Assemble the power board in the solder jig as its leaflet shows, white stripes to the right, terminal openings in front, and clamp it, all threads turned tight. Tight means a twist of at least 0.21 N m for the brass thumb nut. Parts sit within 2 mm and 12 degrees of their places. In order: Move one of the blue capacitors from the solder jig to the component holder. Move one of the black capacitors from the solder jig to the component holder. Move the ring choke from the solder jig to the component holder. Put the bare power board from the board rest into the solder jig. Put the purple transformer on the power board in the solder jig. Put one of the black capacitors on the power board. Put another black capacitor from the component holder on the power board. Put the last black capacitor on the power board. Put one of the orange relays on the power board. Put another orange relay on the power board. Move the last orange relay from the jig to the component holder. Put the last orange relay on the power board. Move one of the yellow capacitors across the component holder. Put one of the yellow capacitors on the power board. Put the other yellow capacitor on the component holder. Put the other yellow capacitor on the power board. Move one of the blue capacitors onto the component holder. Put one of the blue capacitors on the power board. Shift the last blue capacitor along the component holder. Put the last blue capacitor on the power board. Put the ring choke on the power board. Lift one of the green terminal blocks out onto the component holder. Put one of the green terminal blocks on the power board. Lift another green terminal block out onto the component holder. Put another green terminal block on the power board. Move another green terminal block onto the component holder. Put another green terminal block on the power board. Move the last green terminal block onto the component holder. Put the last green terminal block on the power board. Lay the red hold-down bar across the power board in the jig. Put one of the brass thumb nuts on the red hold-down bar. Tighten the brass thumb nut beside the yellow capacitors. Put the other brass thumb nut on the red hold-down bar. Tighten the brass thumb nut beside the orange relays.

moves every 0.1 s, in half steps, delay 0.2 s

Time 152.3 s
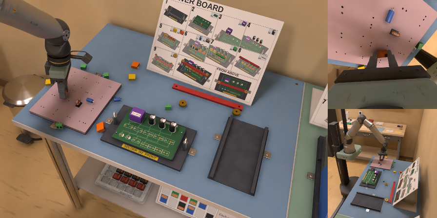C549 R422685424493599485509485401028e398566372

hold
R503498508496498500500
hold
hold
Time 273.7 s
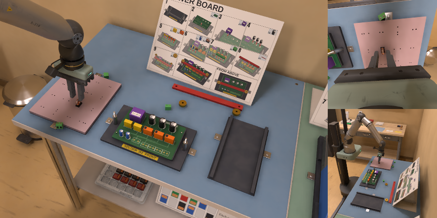C549 R436679415495599488407500537021e393563370

R500524500
R500514500
hold
hold
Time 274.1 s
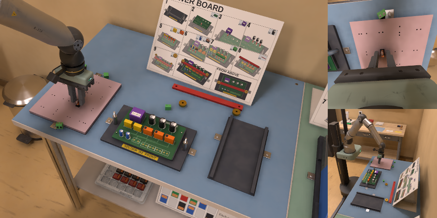C549 R436685415496599488407501537021e394565373

R500500500502500500479
hold
hold
hold
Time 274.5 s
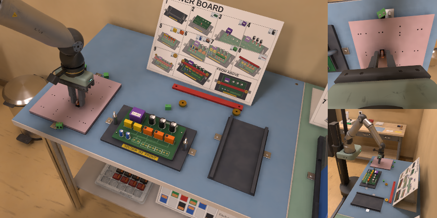C549 R436685415496599488407500537007e394565373

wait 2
R500494500
R500488500
R502478498500494500500
R506470496500490500500
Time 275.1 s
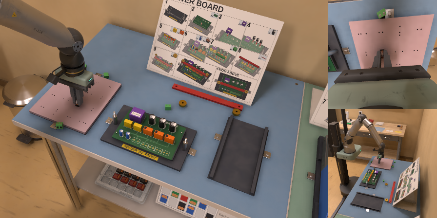C549 R436684415496599489407500537007e394565372

R513460491500482502500
R521454485502472502500
R542446471502458500500
R563444456502446500500
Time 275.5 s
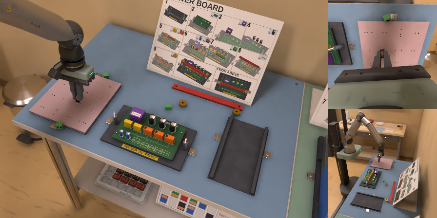C549 R438677414496599488403500526007e393562369

R582454444504436500500
R593468435502428500500
R599482431500426498500
R601492431500426498500
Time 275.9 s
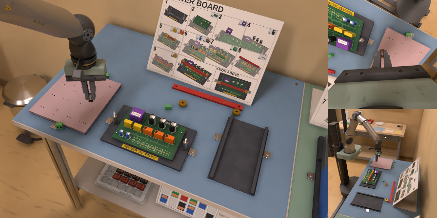C549 R455666402502600491403499475007e398558357

R599506431500426498500
R595518435498428498500
R580530446498434496500
R561538458498442496500
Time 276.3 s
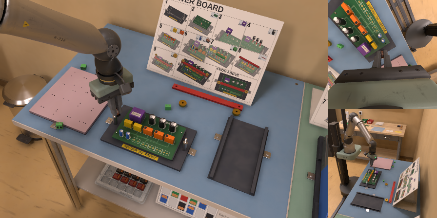C549 R477666386507599493431500427007e408561349

R538542473498456498500
R521542485498470498500
R508538495498484498500
R502532498
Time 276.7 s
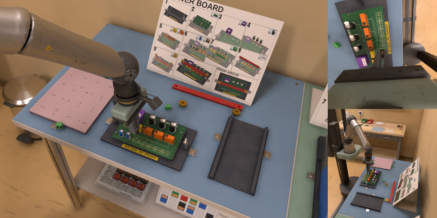C549 R487675380511599495460500408007e416565346

R498524500
R498514500
R498506500
hold
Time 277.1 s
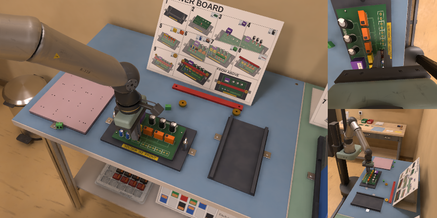C549 R487681380512599494462499407007e418567347

hold
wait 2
R502502502502502500500
R502504502504502498500
R500506500
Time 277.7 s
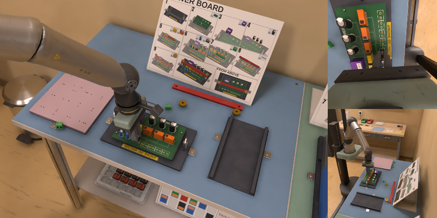C549 R487681380512599495462500408007e418567347

R498504500
R500504500
R500504500
hold
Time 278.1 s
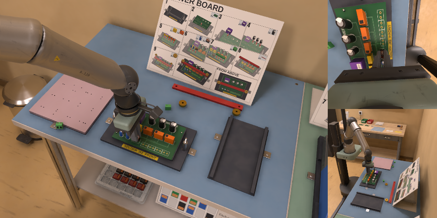C549 R487682380512599496461501408007e419567347

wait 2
R502502500
R502504500
R500504502
R500504502
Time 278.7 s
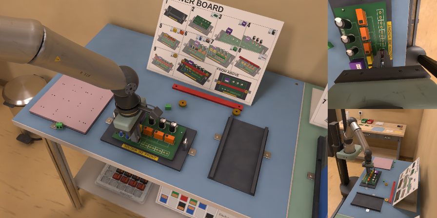C549 R487683380512599496461501408007e419568347

hold
R500502500500500500510
R500502500500500500509
hold
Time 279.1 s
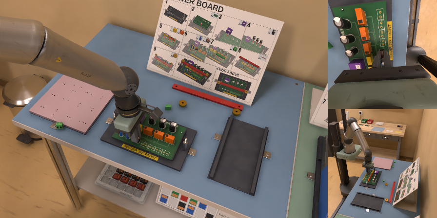C549 R487683380512599496461501408007e419568347

hold
R500498500
hold
hold
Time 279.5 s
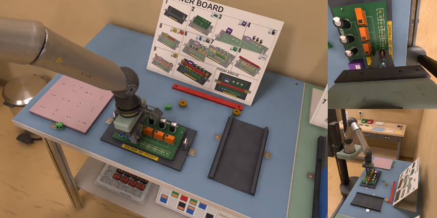C549 R487684380512599496461501408016e419568347

hold
R500494500
R500486500
R500476500
R500470500
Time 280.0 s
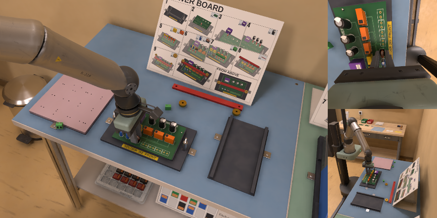C549 R487682380512599496461501408016e419568347

R500460504
R501454510
R501446518
R496436524
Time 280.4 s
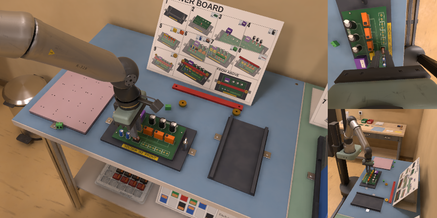C549 R487673381513599496461501408016e415564346

R486420531500500502500
R475406540500500502534
R458402547500500502500
R444402552502500502500
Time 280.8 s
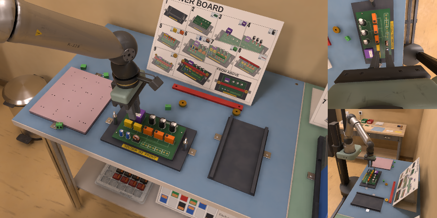C549 R484656388512599496461501408021e409560345

R432410553502500502500
R420420552
R412428552500500504500
R406434551
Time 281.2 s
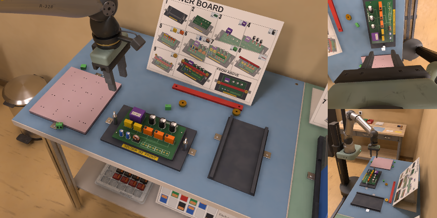C549 R470636399511599497461501408050e397554345

R402444551
R396450551500500502500
R392456548502500504500
R390460546
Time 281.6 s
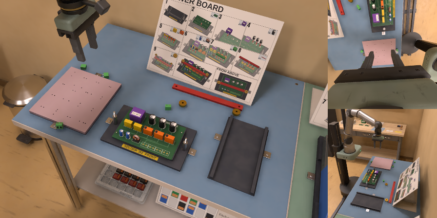C549 R448623411509600497462501408050e385550344

R386466546
R384470546500498504500
R385474544
R385478542
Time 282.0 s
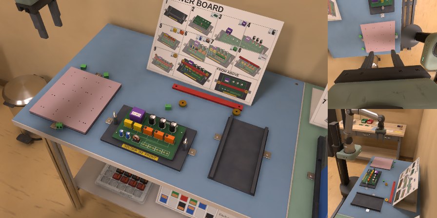C549 R422615421508600498462501408050e377548342

R381482539502500502500
R381486537502500504500
R379490535
R379492535500500504500
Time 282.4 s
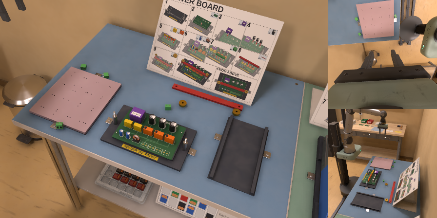C549 R400611429506600499462501408050e373547342

R379496533
R377500531
R376504529502500504500
R378508527
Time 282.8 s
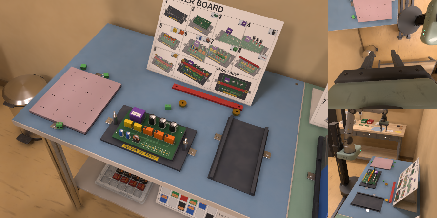C549 R369609437505600498462500408050e369548348

R378512521
R376518517502498502500
R377524509502498504500
R384532502502500504500
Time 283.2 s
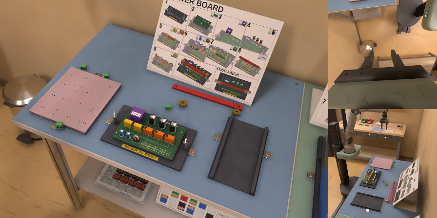C549 R342612442503600499462500407050e365550356

R402538491
R425540482
R451534478502500504500
R473526480
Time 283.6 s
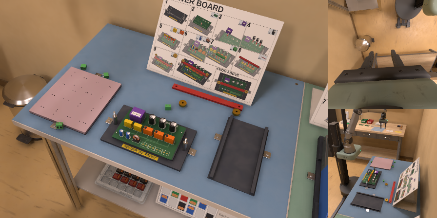C549 R320620440501600500462500407050e361552361

R489518487
R496514496
R500508498
hold
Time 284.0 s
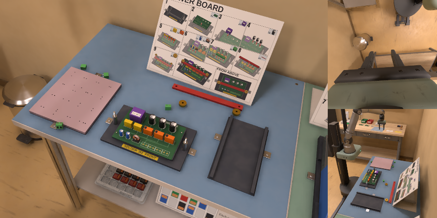C549 R316625438500600500462500407050e360552360

hold
hold
B500498500
B501491500
B501481500
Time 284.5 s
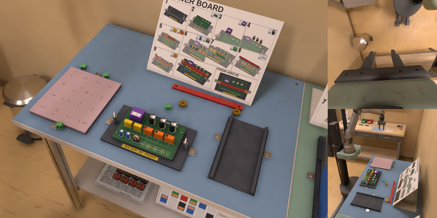C549 R316625437500600500462500407050e360552359

B500471500
B500463500
B501455500
B501448499
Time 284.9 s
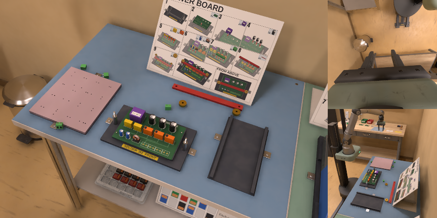C549 R325625434500600500462500407050e367552357

B501443499
B502438500
B501435500
B501433500
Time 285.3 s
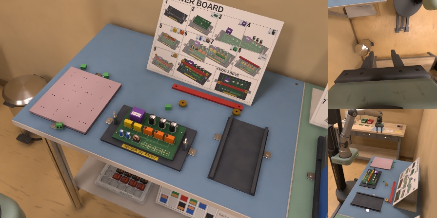C549 R347625425500600500462500408050e388552348

B502433500
B501434499
B501437499
B502441500
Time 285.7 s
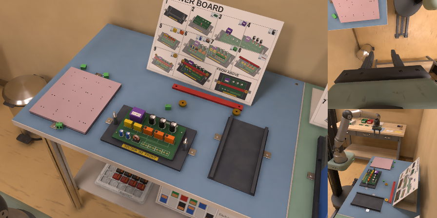C549 R378625412500600500462500408050e422552334

B501446500
B500452500
B501460500
B501468500
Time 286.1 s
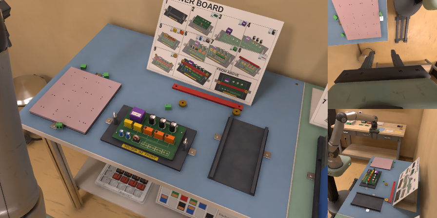C549 R401625403500600501462500408050e445552325

B500477500
B501487500
hold
hold
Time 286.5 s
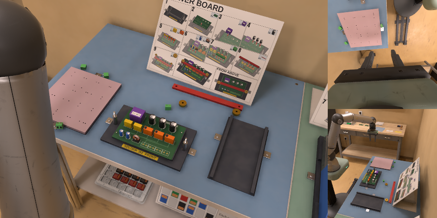C549 R411625399500600501462500408050e455552321

hold
hold
hold
hold
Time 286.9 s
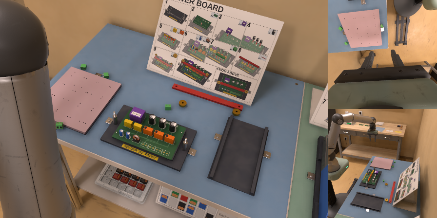C549 R411625399500600500462500408050e455552321

R500502500
R500512500e500512500
R500526500e500528500
R500540500e500540500
R500550500e500542502
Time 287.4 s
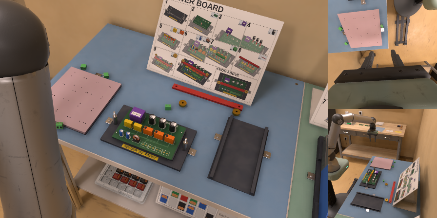C549 R411627399500600500462500408050e455555321

R500552500e500542502
R500544500e500540500
R500538500e500540500
R500538500e500540500
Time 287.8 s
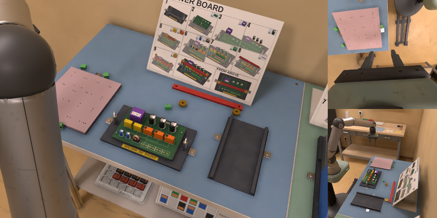C549 R411638399500600500462500408050e455564321

R500540500e500540500
R500534500e500540498
R500522500e500536496
hold
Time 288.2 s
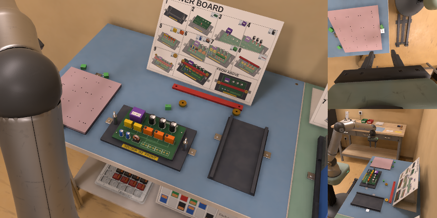C549 R411647399500600500462500408050e455573321

hold
hold
R500504500
hold
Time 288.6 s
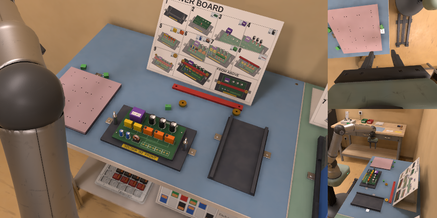C549 R411648399500600501462500408050e455575321

R504500502500502500475
R511500513500510500500
R520500528500522500500
R533500543500536500500
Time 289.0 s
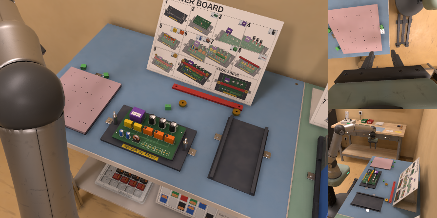C549 R411648399500600500461500408036e455575321

R542500553500550500500
R551502564500564500500
R555502570500572500500
R555502572500576500500
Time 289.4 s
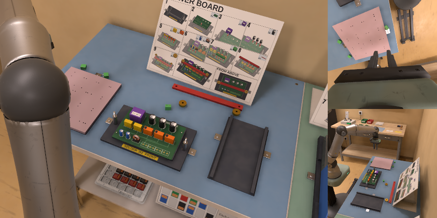C549 R418648408500600500438500421025e456578326

R553506570500576500500
R553510566500576500500
R551512564502578500500
R548516562502578498500
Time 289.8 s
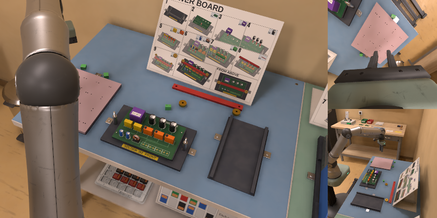C549 R430649424500600500405500468025e456584337

R546520559500576498500
R546526557500576500500
R544532555502578500500
R542540553500578500500
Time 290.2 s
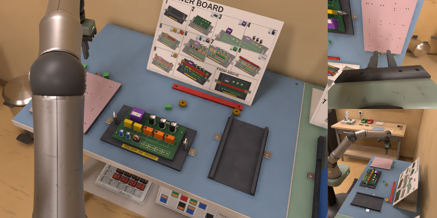C549 R442653439501600500406501534025e456595351

R538552551500578500500
R537568547502576500500
R529576536502570500500
R520574526500556500500
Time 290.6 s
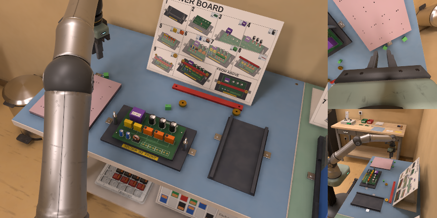C549 R451663451500600499442501581025e456607362

R509564515500538500500
R506548506502524498500
R502534502502514500500
R500522500500506500500
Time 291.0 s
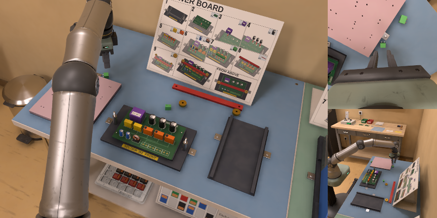C549 R455677455500600499474501597025e456613366

R502514500
R500506500500500500500
hold
hold
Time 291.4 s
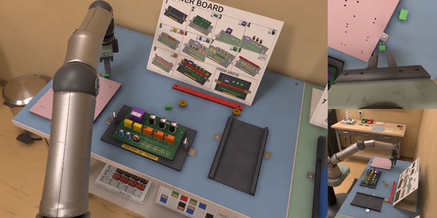C549 R456683456500600499481501598025e456613366

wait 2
R500508500
R502516502
R502526502502498500500
R502530500
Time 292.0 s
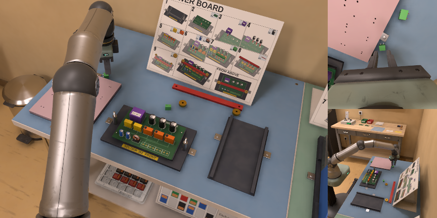C549 R456684456500600500481500598025e456614366

R502524498
R500514500
R500506500
hold
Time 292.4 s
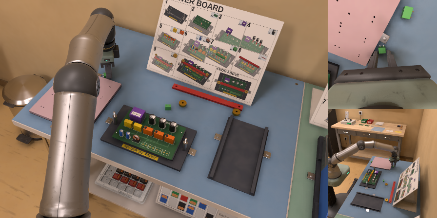C549 R456689456500600500480500598025e456614366

hold
R500498500500500500475
hold
R500500500
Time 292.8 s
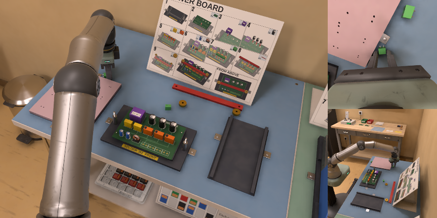C549 R456690456500600500480500598024e456614367

hold
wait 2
R500496500
R500490500
R500480500
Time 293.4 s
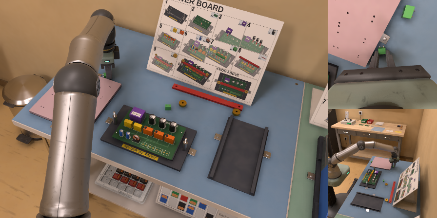C549 R456690456500600500480500598019e456614367

R498474498
R495472484500496500500
R491472465500492500500
R486474443500490500500
